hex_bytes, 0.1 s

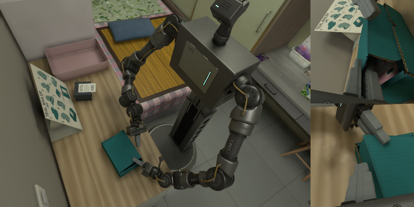R 54 1111 466, 17 71 -69, -85 -25 -47, 0. L 41 1134 383, -83 15 54, 26 96 14, 5. Base. Camera 1227, 11 82 57, 99 -14 0

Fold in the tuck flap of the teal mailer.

79D8C17B087B7FB830FF9800800800800800800FF6800800800
